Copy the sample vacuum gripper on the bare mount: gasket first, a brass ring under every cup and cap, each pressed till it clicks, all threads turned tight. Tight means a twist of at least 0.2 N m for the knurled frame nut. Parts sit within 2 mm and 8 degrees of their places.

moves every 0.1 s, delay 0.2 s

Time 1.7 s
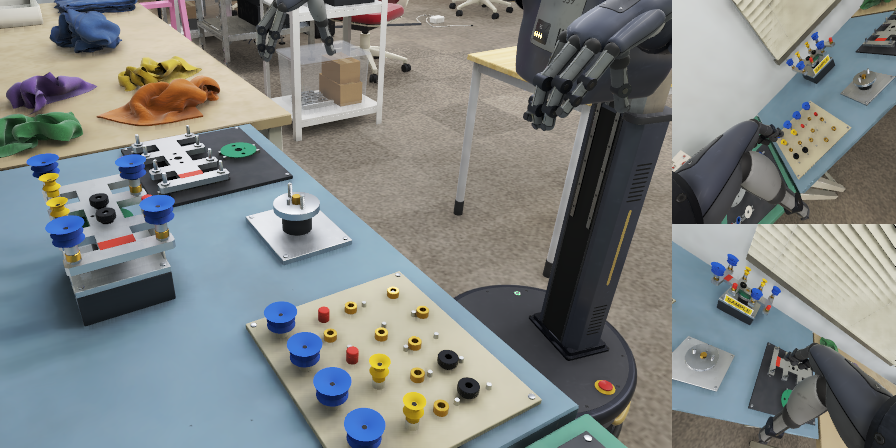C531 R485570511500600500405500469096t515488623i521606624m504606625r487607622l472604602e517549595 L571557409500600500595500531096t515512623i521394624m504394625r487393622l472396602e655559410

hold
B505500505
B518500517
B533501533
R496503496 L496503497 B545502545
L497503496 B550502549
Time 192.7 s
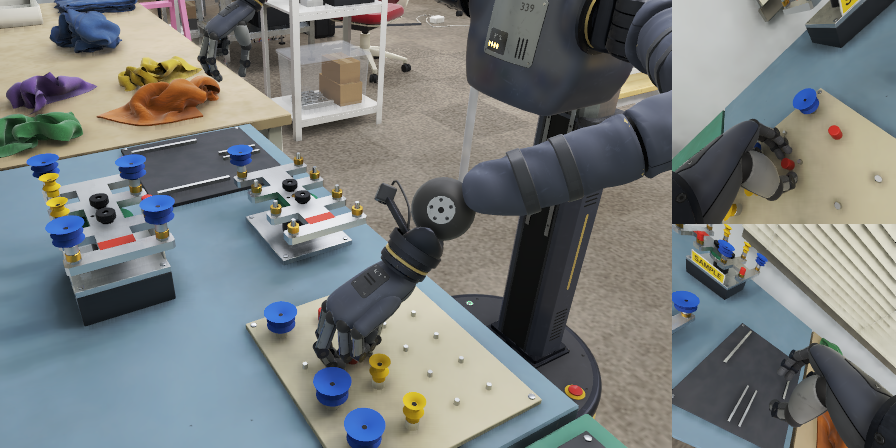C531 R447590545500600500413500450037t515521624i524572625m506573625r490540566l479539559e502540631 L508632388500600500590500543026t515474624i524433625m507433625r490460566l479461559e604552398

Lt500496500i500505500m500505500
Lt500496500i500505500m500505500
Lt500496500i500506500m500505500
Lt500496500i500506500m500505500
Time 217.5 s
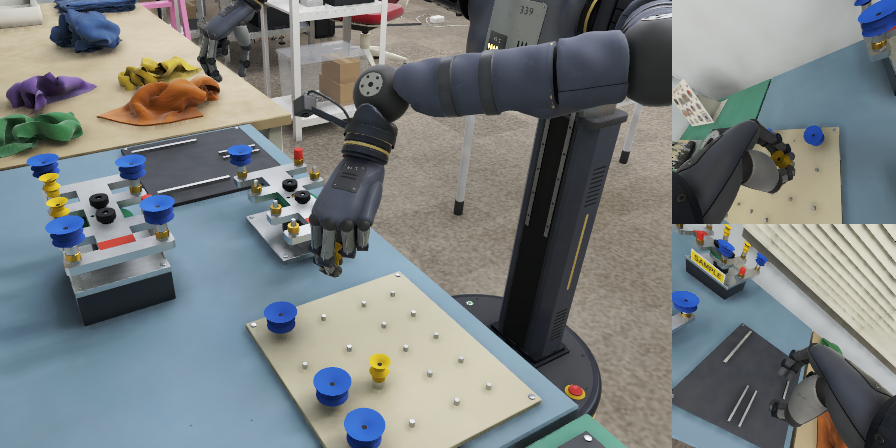C531 R447590545501600500413500450037t515521624i524572625m506573625r490540566l479539559e502541631 L500609409500600500544500590005t515464624i524445626m506444625r490457556l478458551e587542403

L475494546501513500500e473494516
L475495546500513500500e473498517
L475496546500513500500e474499518
L475497545501512501500e474498520
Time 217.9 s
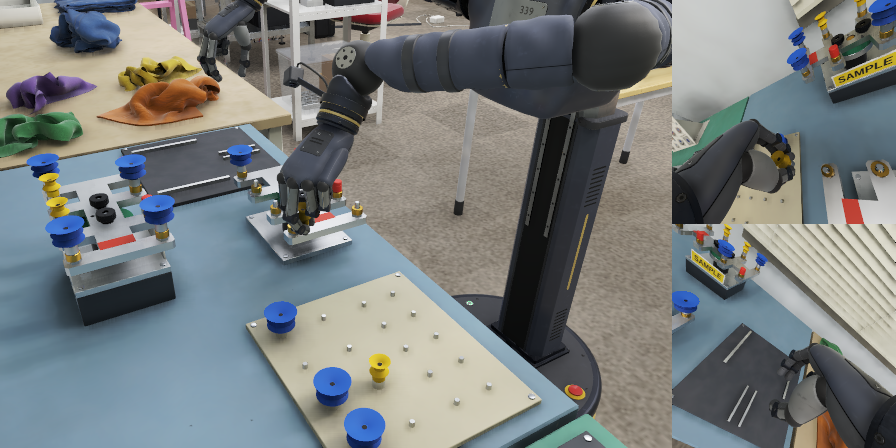C531 R447590545500600500413500450037t515521624i524572625m506573625r490540566l479539559e502541631 L490606429500600500560500580005t515464624i524445626m506444625r490457556l478458551e576540409

L475497545501511501500
L475497545500510500500
L476497545500509500500
L478497542500508501500e476501526
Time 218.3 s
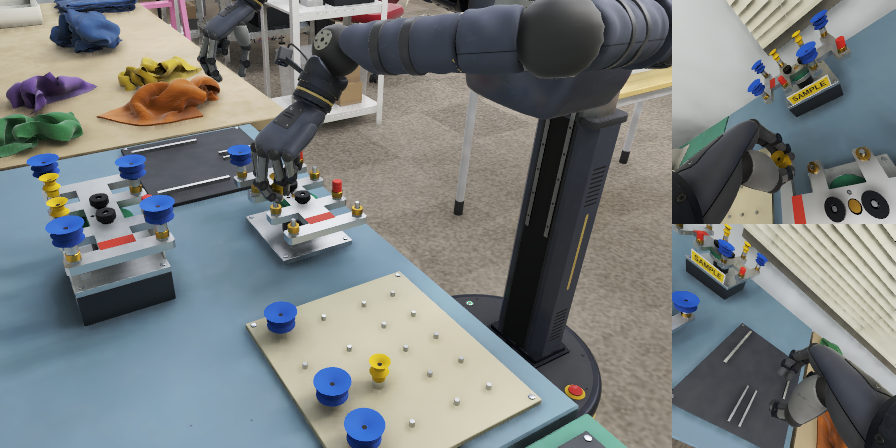C531 R447590545501600500413500450037t515521624i524572625m506573625r490540566l479539559e502541631 L479605449500600501574500568005t515464624i524445626m506444625r490457556l478458551e564540418

L481499536500507501500e480500524
L485502528500505500500e485501520
L490505519
L495505510
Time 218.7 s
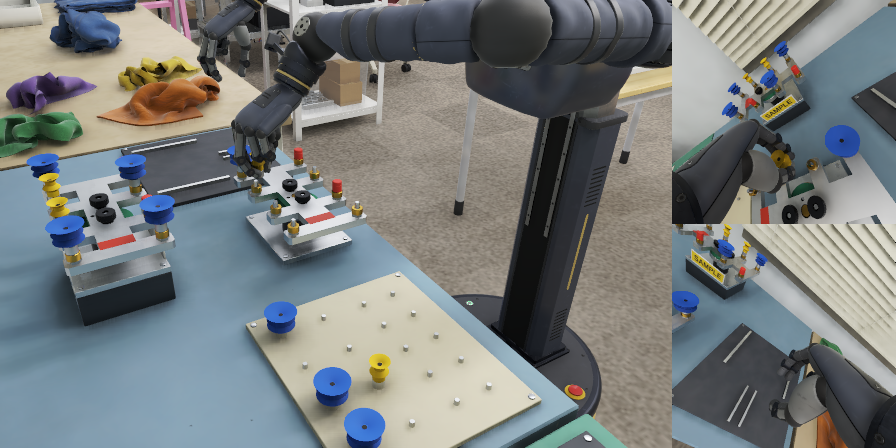C531 R447590545501600500413500450037t515521624i524572625m506573625r490540566l479539559e502541631 L470604467500600500581500559006t515465624i524444626m506444625r490457556l478458551e554541430

L498503503500500501500
hold
hold
hold
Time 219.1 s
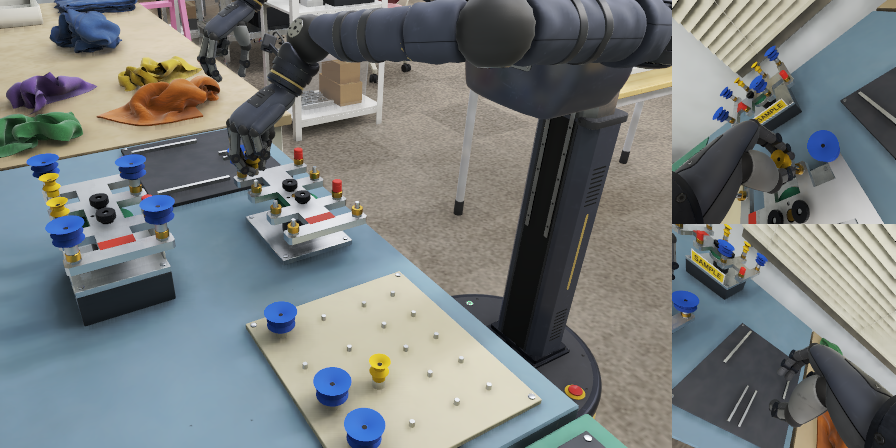C531 R447590545501600500413500450037t515521624i524572625m506573625r490540566l479539559e502541631 L467606470500600500581500558006t515465625i524444626m506444625r490457556l478458551e550542434

Li497510496m500505498
hold
hold
L501501500
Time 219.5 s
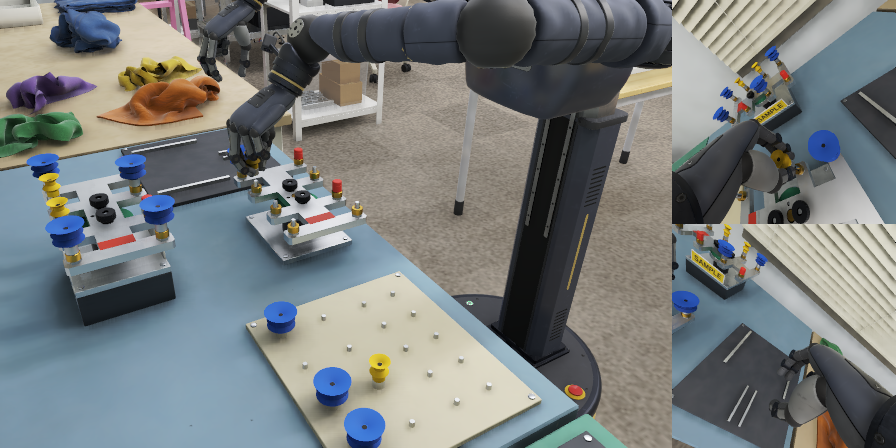C531 R447590545501600500413500450037t515521624i524572625m506573625r490540566l479539559e502541631 L468606470500600500581500558007t515465625i524444626m506444625r490457556l478458551e550542434

L501502500
L502504500
L502505500
L501505500
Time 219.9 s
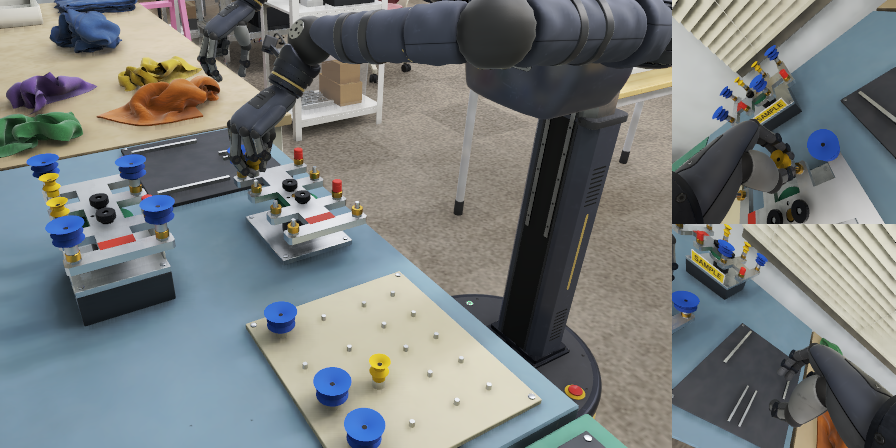C531 R447590545501600500413500450037t515521624i524572625m506573625r490540566l479539559e502541631 L468607470499600500581500558007t515465625i524444626m506443626r490457556l478458551e550542434

L500504500
L500505500
L500505500
L500505500
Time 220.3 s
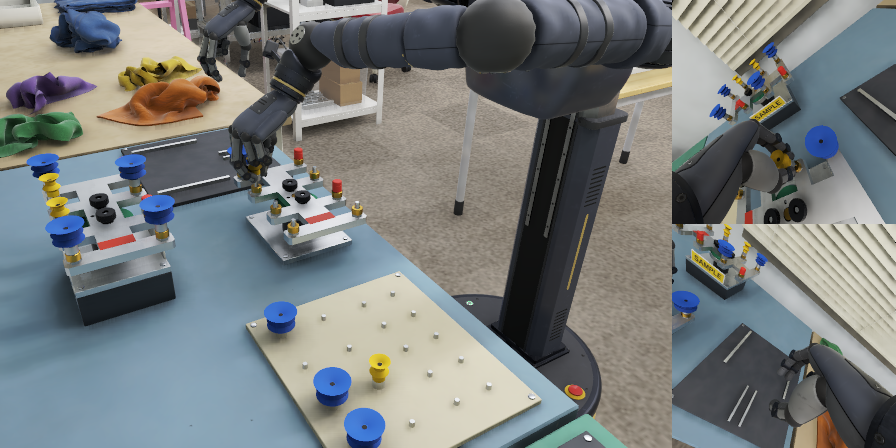C531 R447590545501600500413500450037t515521624i524572625m506573625r490540566l479539559e502541631 L468609470500600500581500558007t515465625i524444626m506443626r490457556l478458551e550543434

L501505500
L501504500
hold
hold
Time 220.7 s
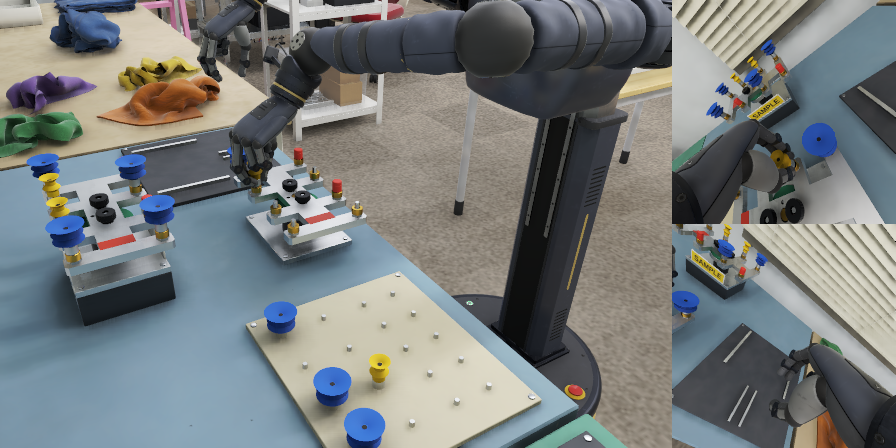C531 R447590545501600500413500450037t515521624i524572625m506573625r490540566l479539559e502541631 L468611470499600500581500558007t515465625i524443626m506443626r490457556l478458551e550545434

hold
Lt501492498i499505498m500503499
L500500500t500501500i500501500m500501500
Lt500501500i500499500m500498500
Lt500502500i500497500m500497500
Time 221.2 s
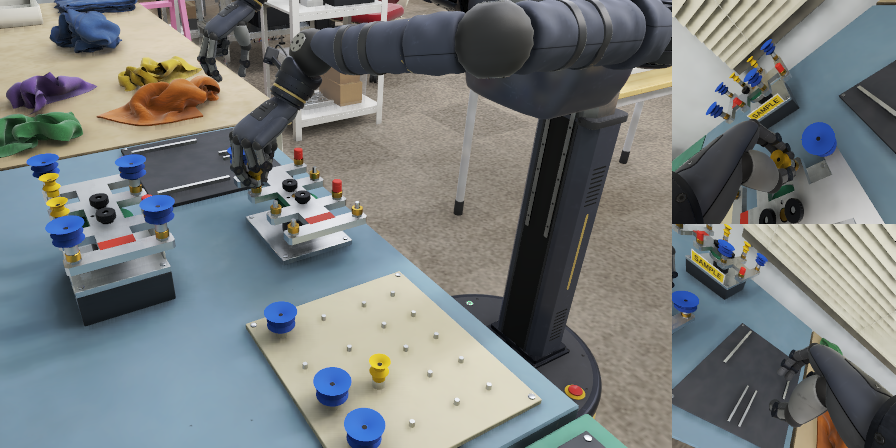C531 R447590545501600500413500450037t515521624i524572625m506573625r490540566l479539559e502541631 L468611470499600500581500558007t515466625i524443626m506443626r490457556l478458551e550545434

Lt500503500i500496500m500496500
Lt500507500i500491500m500492500r500501502l500501501
L500499500t500512499i499486499m500487499r500503503l501503503
Lt500509499i500490499r500502506l501502505
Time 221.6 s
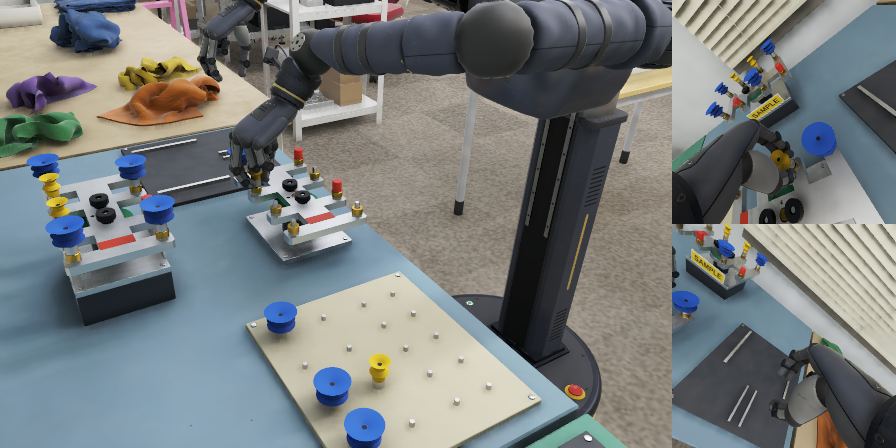C531 R447590545501600500413500450037t515521624i524572625m506573625r490540566l479539559e502541631 L468611470500600500581500558015t515469625i524439626m506439626r490457556l478458551e550545434

Lt500505500r500501504
Li500499500l500500502
Lr500500502l500500503
L500499500
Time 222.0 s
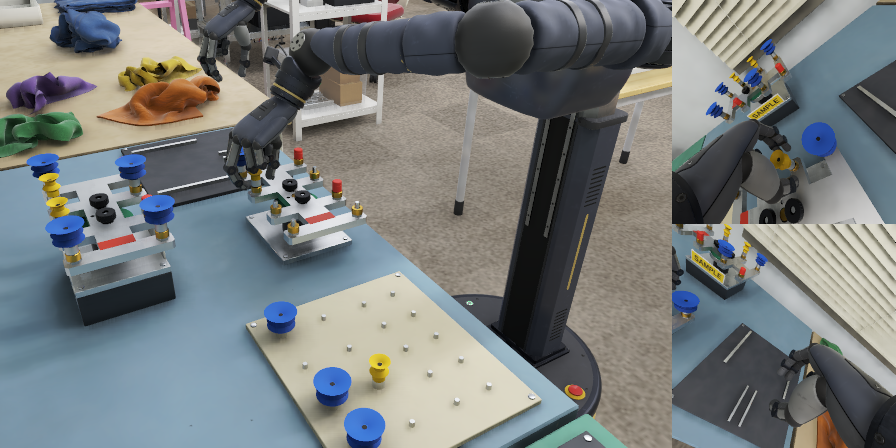C531 R447590545501600500413500450037t515521624i524572625m506573625r490540566l479539559e502541631 L468611470500600500581500558037t515479624i524428625m506427625r490460561l479461556e550545434

Lr500500502l500500503
L501498500r500500502
L501493500r500500502
L500483500r500500502
L503477501
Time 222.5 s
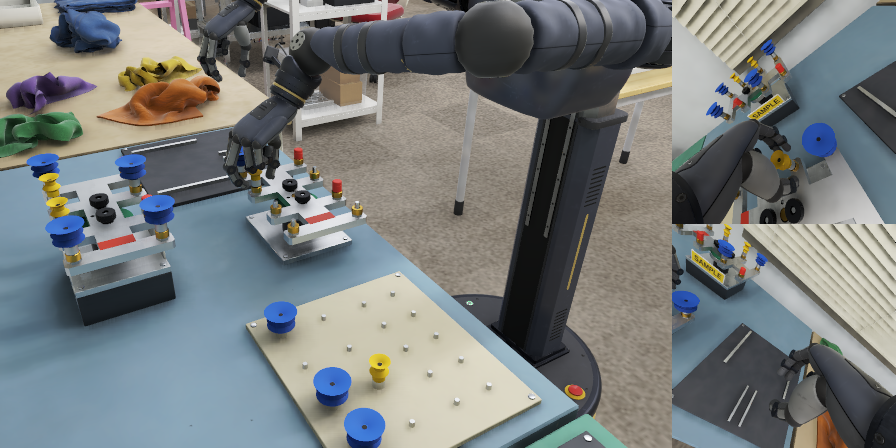C531 R447590545501600500413500450037t515521624i524572625m506573625r490540566l479539559e502541631 L468611471500600500581500558037t515479625i524427625m506427625r490460564l478461559e550545434

L508475502
L512482503e505485496
L514496504500500499500
L512506503
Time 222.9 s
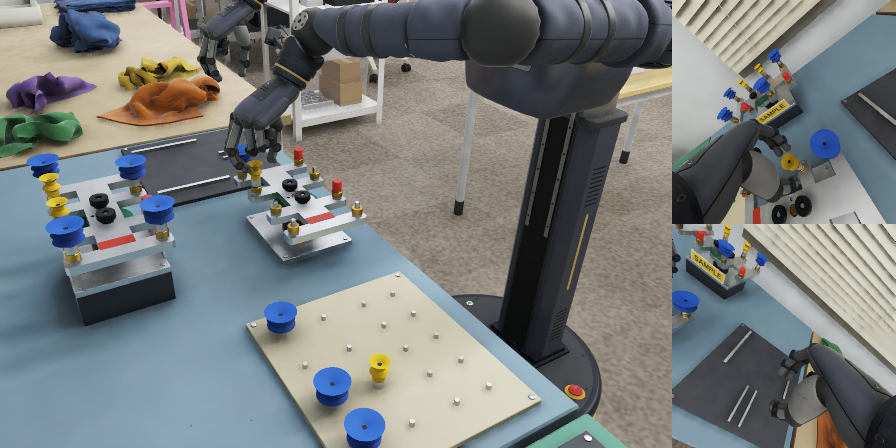C531 R447590545501600500413500450037t515521624i524572625m506573625r490540566l479539559e502541631 L470602471499600500581500558037t515479625i524427625m506427625r490460566l478461559e551541433

L506509502
L501507500
L501509500
L501511500
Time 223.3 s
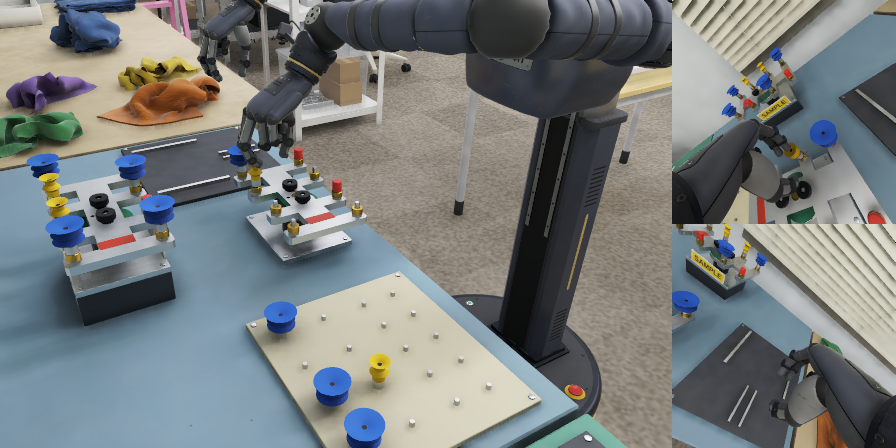C531 R447590545501600500413500450037t515521624i524572625m506573625r490540566l479539559e502541631 L474602472499600500581500558037t515479625i524428625m506427625r490460566l478461559e553539431

L501513500
L501514500
L501515500
L501516500
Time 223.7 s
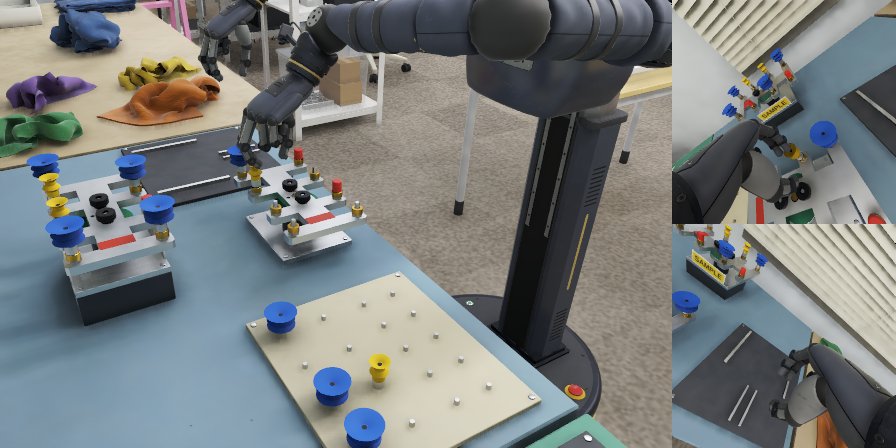C531 R447590545500600500413500450037t515521624i524572625m506573625r490540566l479539559e502541631 L474602472498600500581502558036t515479625i523428625m506427625r490460566l478461559e553539431

hold
Li501498502
hold
hold
L504503496501500498500i501497502
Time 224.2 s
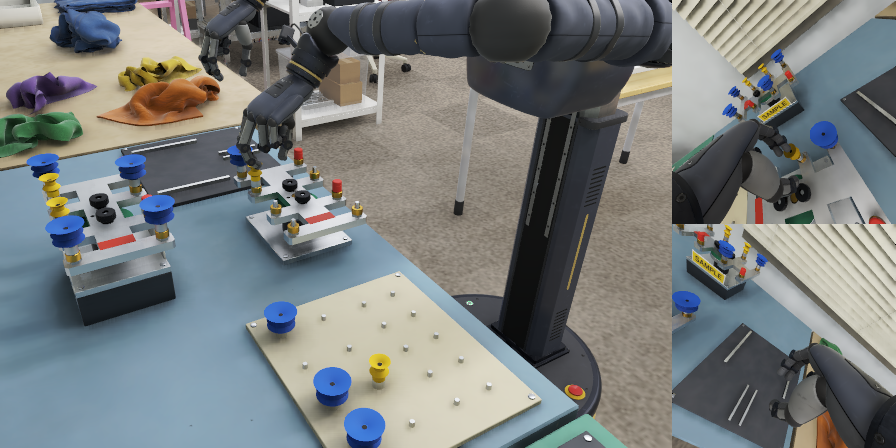C531 R447590545500600500413500450037t515521624i524572625m506573625r490540566l479539559e502541631 L474602472496600499581503558036t515479625i523429625m506427625r490460566l478461559e553540431

L506492488500500499500
L510490472500496500500i500498501e516490483
L518493461501492500500i499501499
L523500454500490499500
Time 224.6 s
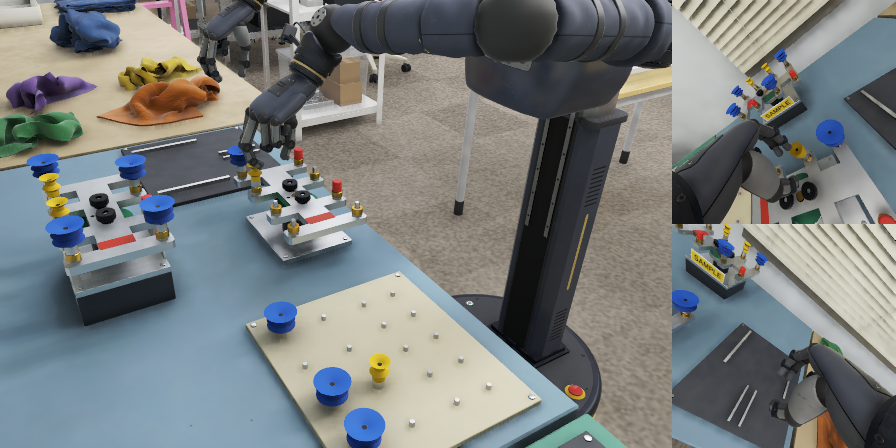C531 R446590545501600500413501450037t515521624i524572625m506573625r490540566l479539559e502541631 L475600468496600499581503559037t515479625i525426627m506427625r490460566l478461559e555539429

L522504452500489499500
L521507452500487499500e525500478
L522507452500486499500e525500480
L522506453500485499500e524502482
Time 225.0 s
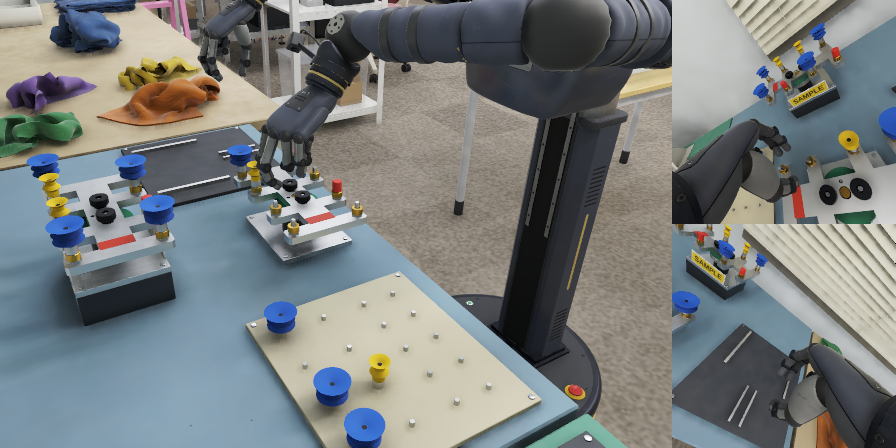C531 R447590545500600500413500450037t515521624i524572625m506573625r490540566l479539559e502541631 L484601448497600499571503571037t515479625i524427626m506427625r490460566l478461559e565538418

L522507452500485499500e523504484
L522509452500485499500e523505485
L522510452500484499500e521506487
L522512453500484499500e519506489
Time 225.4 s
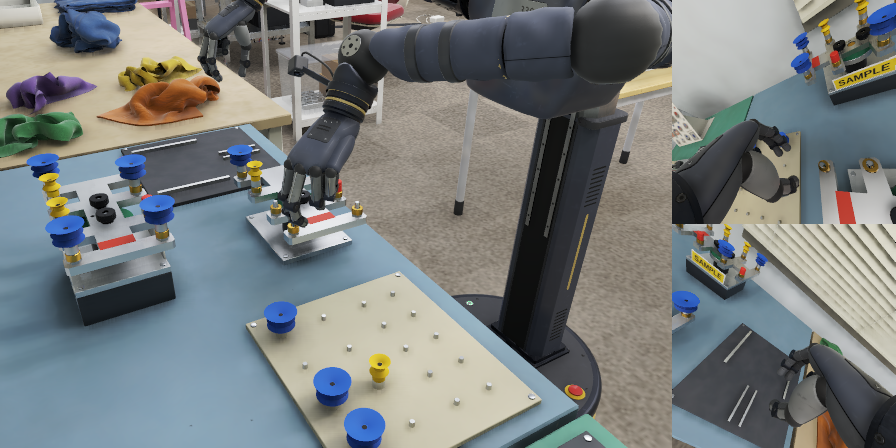C531 R447590545501600500413500450037t515521624i524572625m506573625r490540566l479539559e502541631 L494604427498600499553502585037t515479625i524427626m506427625r490460566l478461559e575539410

L521512454500485499500e519506490
L521513454500486499500e518507491
L522514453500486500500e519509491
L521514454500487500500e519507492
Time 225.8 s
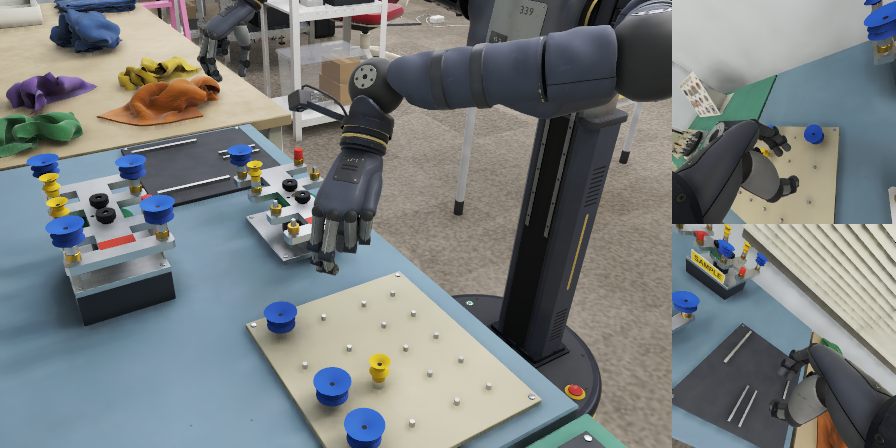C531 R447590545501600500413500450037t515521624i524572625m506573625r490540566l479539559e502541631 L503609407499600499532501595037t515479625i524427626m506427625r490460566l478461559e585541404

L520513456500488500500e515506494
L518512461500491500500
L516512467500493499500
L511512477500496500500
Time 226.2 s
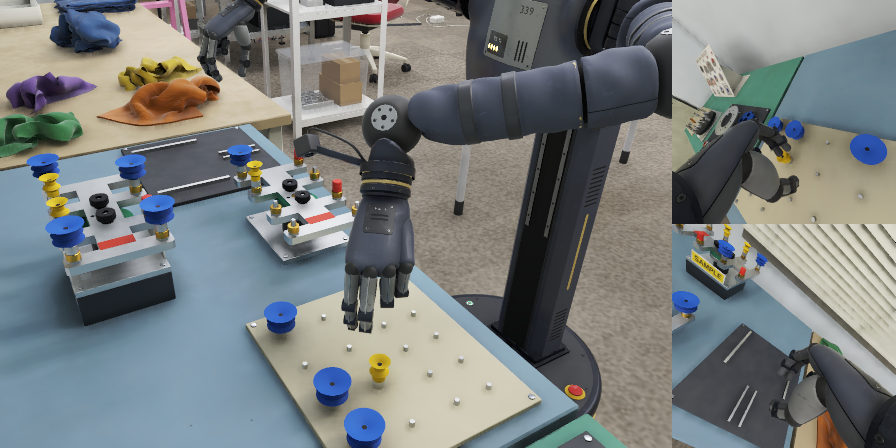C531 R447590545501600500413500450037t515521624i524572625m506573625r490540566l479539559e502541631 L512615387500600500514500599037t515479625i524427626m506427625r490460566l478461559e592544401

L506511487500498500500
L503507494
hold
hold
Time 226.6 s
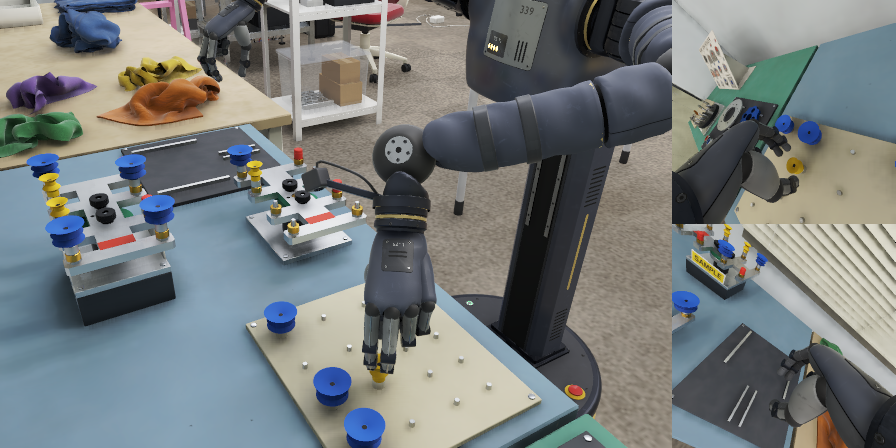C531 R447590545501600500413500450037t515521624i524572625m506573625r490540566l479539559e502541631 L516620378500600500509499600037t515479625i524427626m506427625r490460566l478461559e596548400

hold
hold
L500507500
L500515500
L500520500
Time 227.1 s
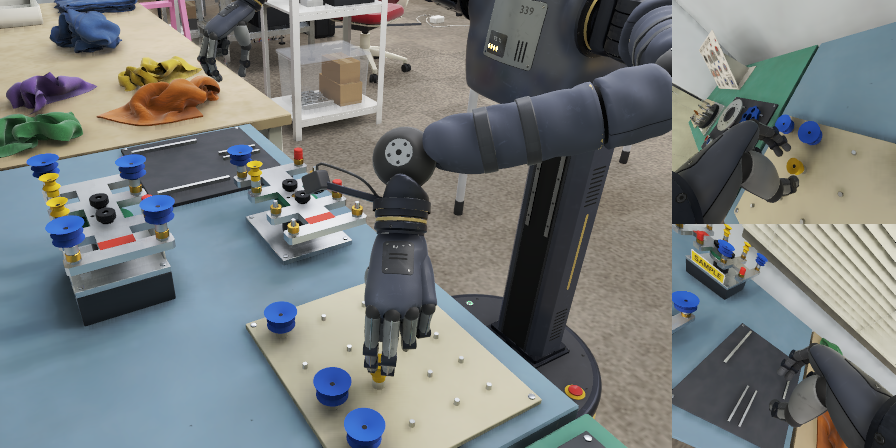C531 R447590545501600500413500450037t515521624i524572625m506573625r490540566l479539559e502541631 L516620378500600500509500600037t515479625i524427626m506427625r490460566l478461559e596548400

L500520500
L500517500e496505501
L500513500e496502501
L500507500
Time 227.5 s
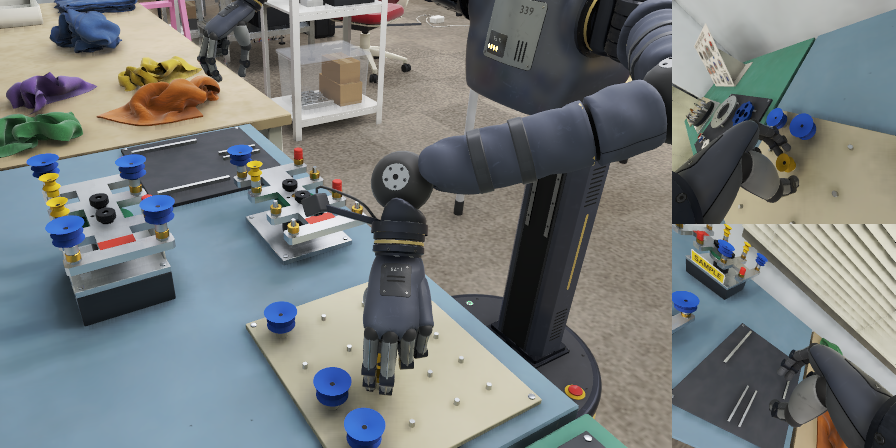C531 R447590545501600500413500450037t515521624i524572625m506573625r490540566l479539559e502541631 L516629378500600500509500600037t515479625i524427626m506427625r490460566l478461559e594552400

hold
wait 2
Lt500495500i500505500m500503501
Lt500494500i500506500m500504501
Lt500494500i500506500m500505500
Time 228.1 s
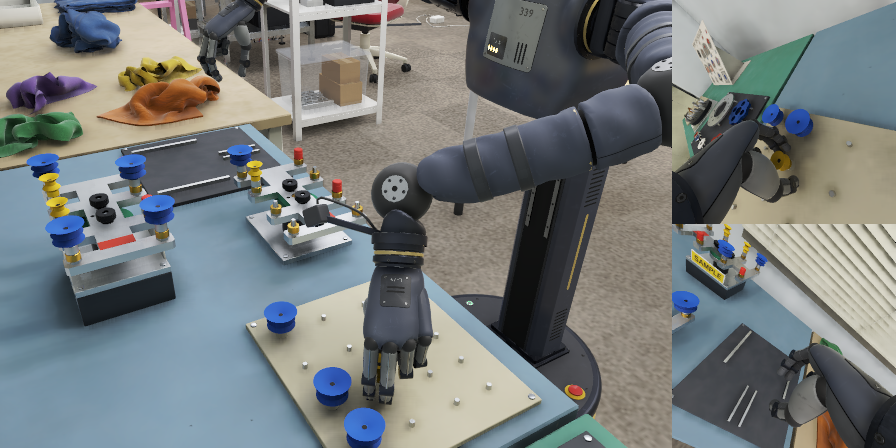C531 R447590545500600500413500450037t515521624i524572625m506573625r490540566l479539559e502542631 L516631378500600500509500600037t515479625i524427626m506427625r490460566l478461559e593552400

Lt500495500i500506500m500506500
Lt500495500i500506500m500506500
Lt500495500i500506500m500505500
Lt500495500i500506500m500506500
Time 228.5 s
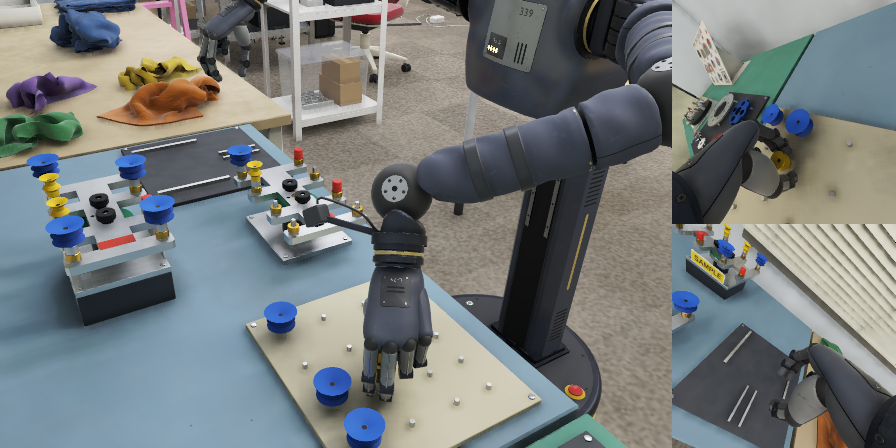C531 R447590545501600500413500450037t515521624i524572625m506573625r490540566l479539559e502542631 L516631378500600500509500600023t515472625i524435626m506433625r490460566l478461559e593552400

Lt500495500i500506500m500506500
Lt500495500i500507500m500506500
Lt500500499i500502499m500506499
Lt500494498i499504498m500502498
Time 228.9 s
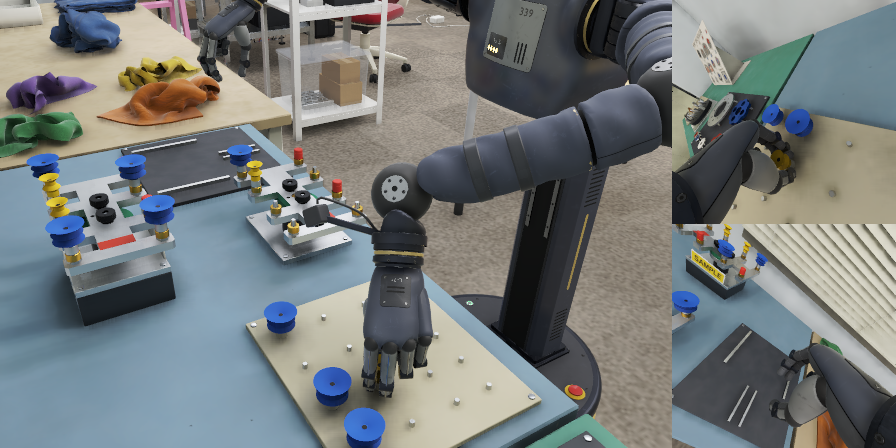C531 R447590545501600500413500450037t515521624i524572625m506573625r490540566l479539559e502542631 L516631378500600500509500600011t515467625i524442626m506440626r490460566l478461559e593552400

Lt501488496i499505498m500503498r500500498l501500498
Lt502482494i498507497m500504497r500500497
Lt502484495m500506497r500500497l501500497
L500499500i498508497r500500497
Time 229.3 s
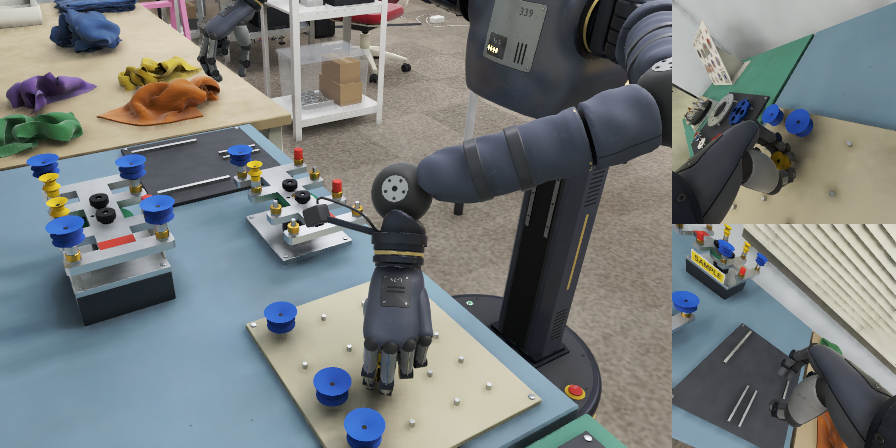C531 R447590545501600500413500450037t515521624i524572625m506573625r490540566l479539559e502542631 L516631378500600500509500600008t515466624i524444626m506442625r490460565l479461559e593552400

L500498500r500500497l501500498
L500495500r500500497l500500498
L500493500
L500491500r500500497l500500498
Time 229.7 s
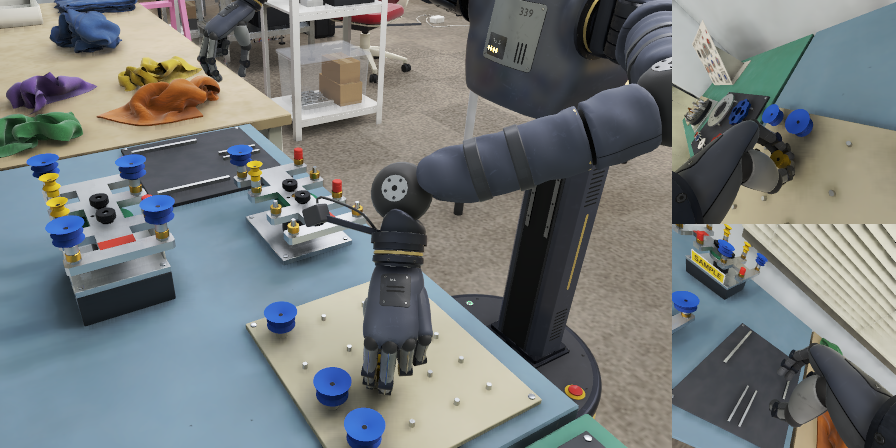C531 R447590545501600500413500450037t515521624i524572625m506573625r490540566l479539559e502542631 L516631378500600500509500600006t515464624i524444625m506443625r490460561l479461556e593552400

L500487501
L498481505t502487496r500499498l500499498
L492477516500504500500
L485476528499508500500
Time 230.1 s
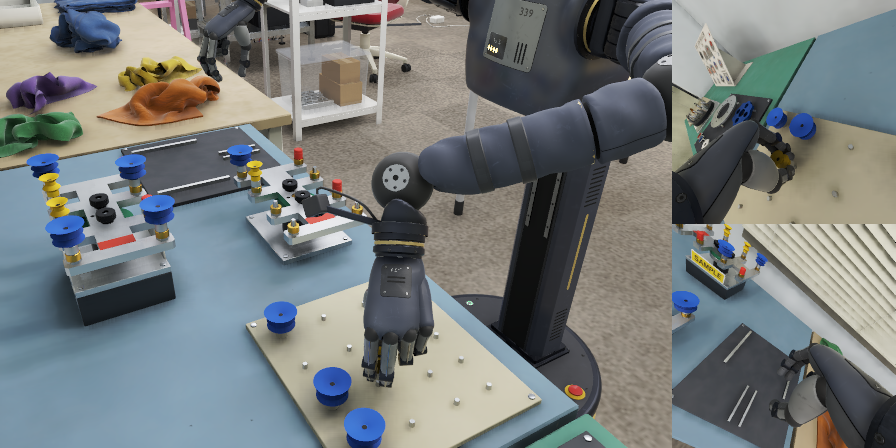C531 R447590545501600500413500450037t515521624i524572625m506573625r490540566l479539559e502542631 L516627378500600500509500600005t515464624i524444625m506443625r491460558l479461553e594551400

L480479537499511500500m500506497r499499499l500499499e490487504
L478483542500513500500e487489505
L478486544500515500500e485492506
L477487544500517500500r500499499l500499499e484493507
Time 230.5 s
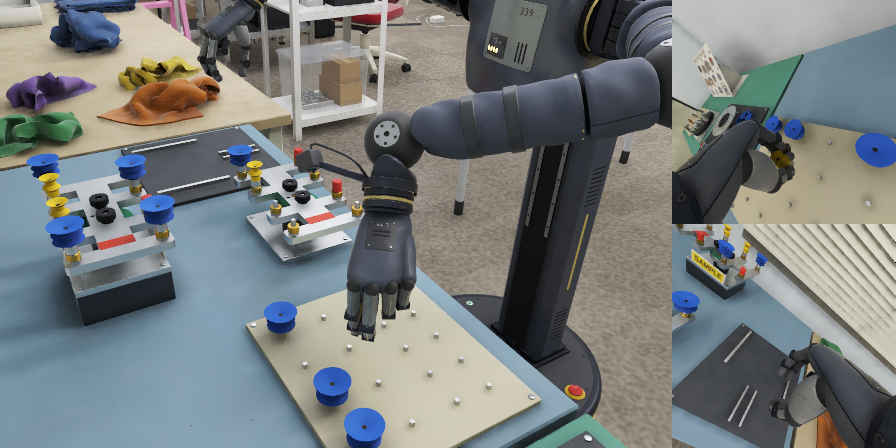C531 R447590545501600500413500450037t515521624i524572625m506573625r490540566l479539559e502541631 L510617389500600499519501598005t515464624i524445625m506443625r490459557l478459552e592546401

L477487544501517500500e483492508
L477488544501518500500e484493508
L477490544500518500500e481494510
L477492545500518500500
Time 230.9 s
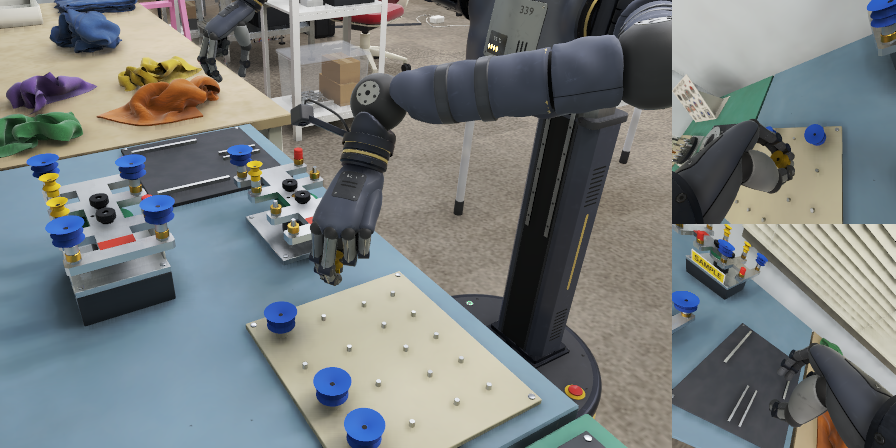C531 R447590545501600500413500450037t515521624i524572625m506573625r490540566l479539559e502541631 L500611408500600499542501591005t515464624i524445625m507443625r490458556l478458551e585543404

L477493545500517500500
L477494545500517500500
L477494544501515500500e477496516
L478495543501514500500e477496517
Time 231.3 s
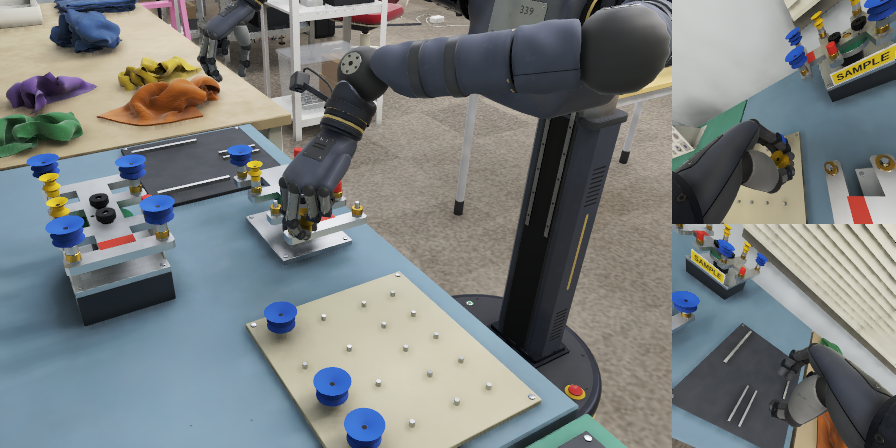C531 R447590545501600500413500450037t515521624i524572625m506573625r490540566l479539559e502541631 L490607428500600499564501576005t515464624i524445625m507443625r490458556l478458551e576541409

L480496538500511501500e478499517
L484499532500508501500e482500515
L489502522500505500500
L493504513t503489497i499506498m499505499r500499500
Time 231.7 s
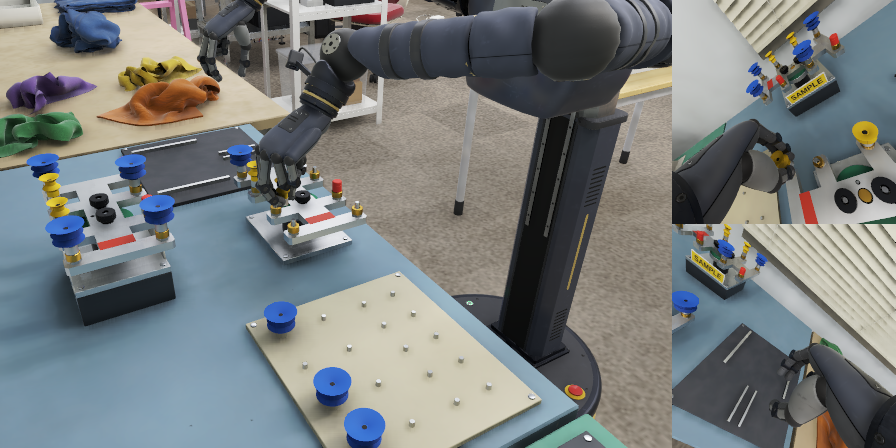C531 R447590545500600500413500450037t515521624i524572625m506573625r490540566l479539559e502541631 L481605446500600499579500562005t515464624i524445625m507443625r490458556l478458551e566540416

L497504506t503491497i499505498m499504499
hold
Lt502490497
Lt501490497
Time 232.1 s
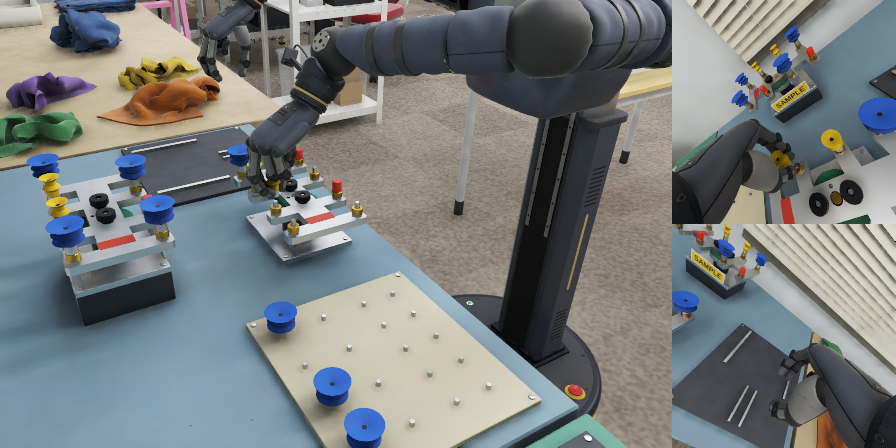C531 R447590545501600500413500450037t515521624i524572625m506573625r490540566l479539559e502541631 L478607453500600499581500558006t516464624i524444626m506442625r490457556l478458551e562541420

hold
hold
L500501500
L501503500
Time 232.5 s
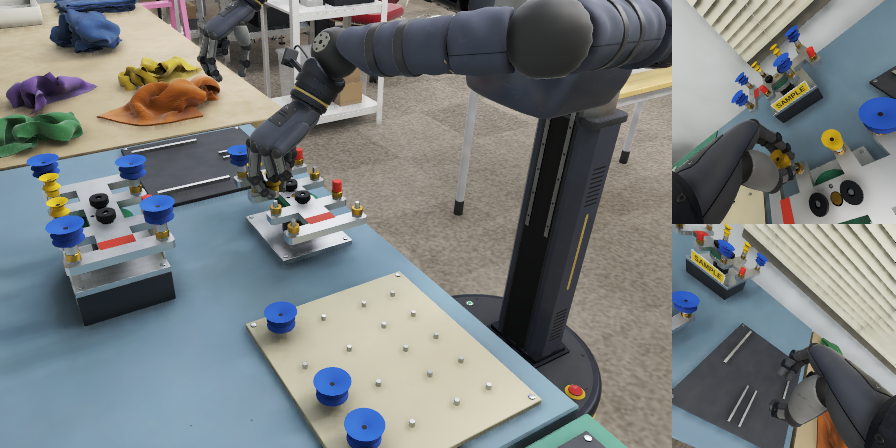C531 R447590545501600500413500450037t515521624i524572625m506573625r490540566l479539559e502541631 L478607453500600499581500558007t516465624i524444625m506442625r490457556l478458551e562541420

L501504501
L501505500
L500505500
L500505500
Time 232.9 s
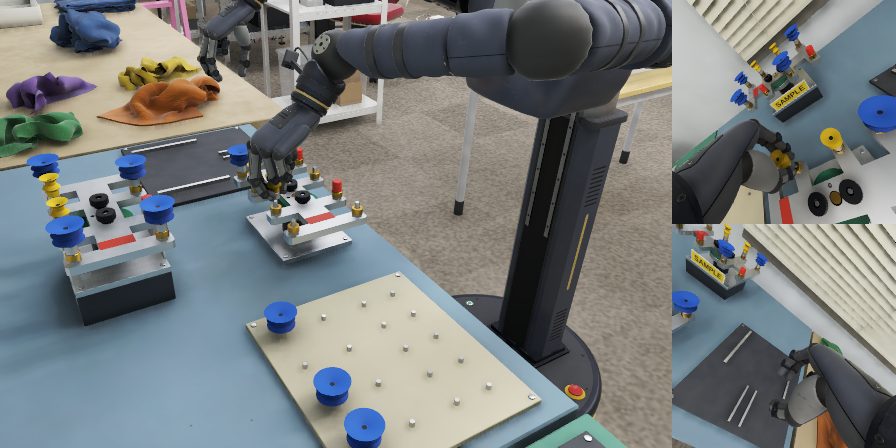C531 R447590545501600500413500450037t515521624i524572625m506573625r490540566l479539559e502541631 L478608453500600499581500558007t516465624i524444625m506442626r490457556l478458551e562541420

L500505500
L500505500
L500504500
hold
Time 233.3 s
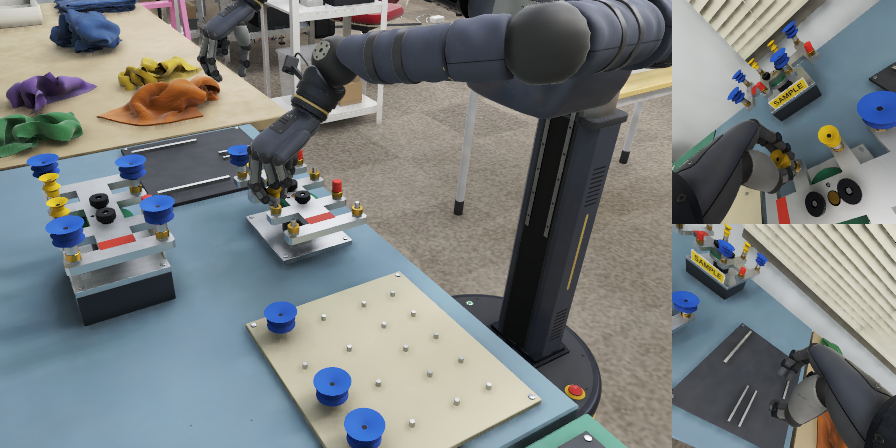C531 R447590545501600500413500450037t515521624i524572625m506573625r490540566l479539559e502541631 L478610453500600499581500558007t516465624i524444625m506442626r490457556l478458551e562543420

hold
hold
Lt500495499i499503499m500502499
L500499500t500501500i500501500m500501500
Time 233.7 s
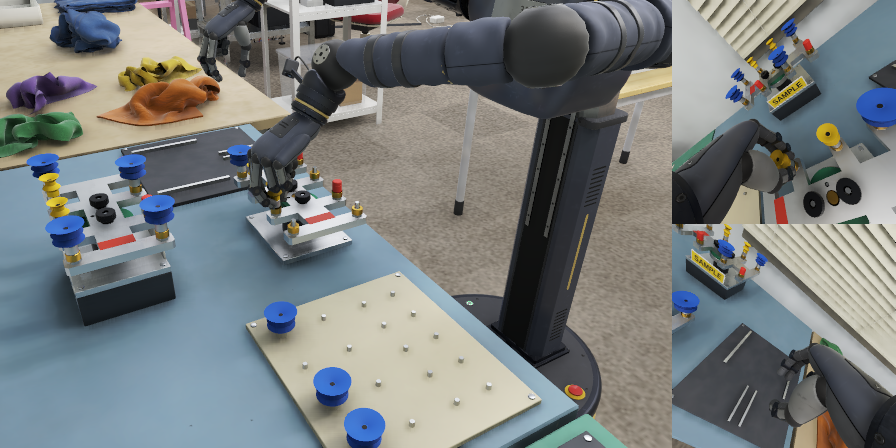C531 R447590545501600500413500450037t515521624i524572625m506573625r490540566l479539559e502541631 L478611453500600499581500558007t516465624i524444625m506442625r490457556l478458551e561543420

Lt500501500i500498500m500499500
Lt500502500i500497500m500497500
Lt500503500i500496500m500496500
Lt500507500i500491500m500492500r500501502l500501501
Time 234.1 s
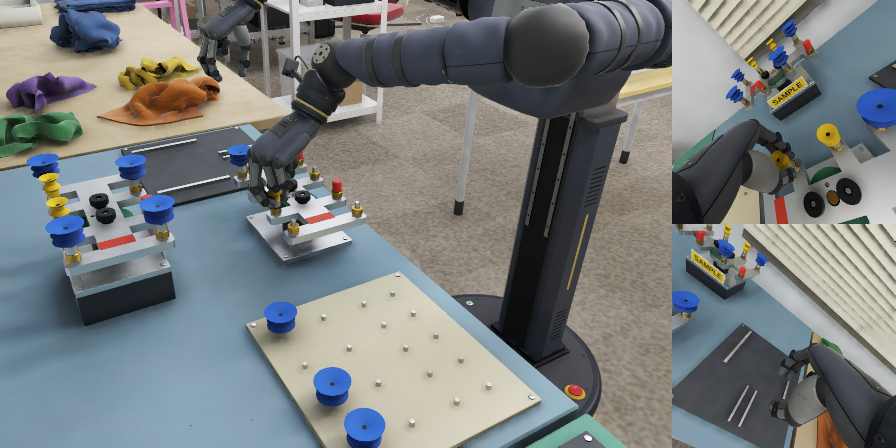C531 R447590545501600500413500450037t515521624i524572625m506573625r490540566l479539559e502541631 L478611453500600499581500558010t515467625i525442626m506441626r490457556l478458551e561543420

Lt500511500i500487500m500488500r500500504l501503503
Lr500501504l500501504
Li499494500r500503504l500501503
Lt500501500r500502504l501501505
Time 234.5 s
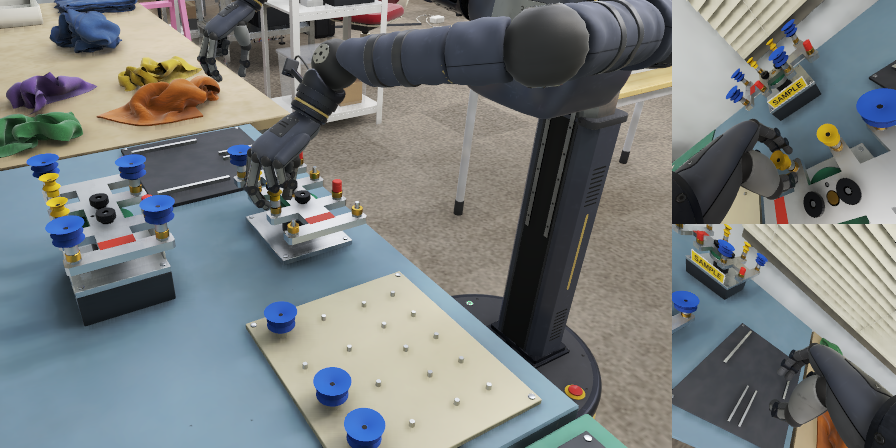C531 R447590545501600500413500450037t515521624i524572625m506573625r490540566l479539559e502541631 L478611453500600499581500558030t515476625i524431626m506430626r490457559l478460553e561543420

Lm501500500r500501505
Lr500499503l501500504
Lr500500502
L500499500
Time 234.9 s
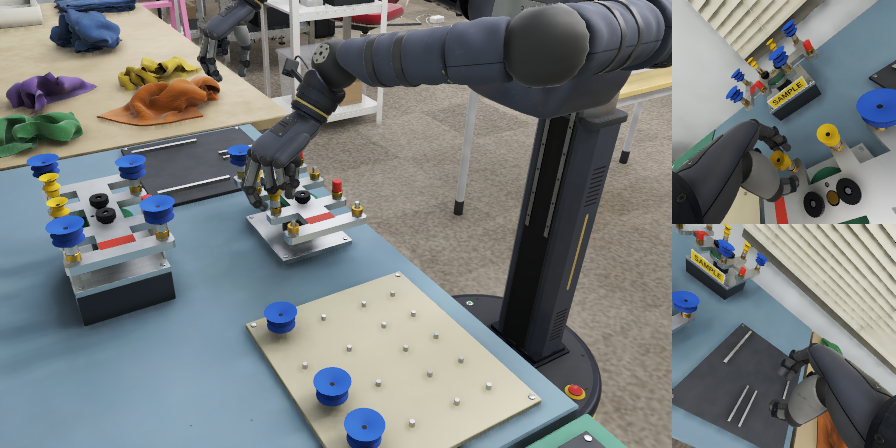C531 R447590545501600500413500450037t515521624i524572625m506573625r490540566l479539559e502541631 L478611453500600499581500558036t515479625i524427626m506427626r490460565l479461558e561543420

L500498500
hold
L501493500
L501483500
L503476501
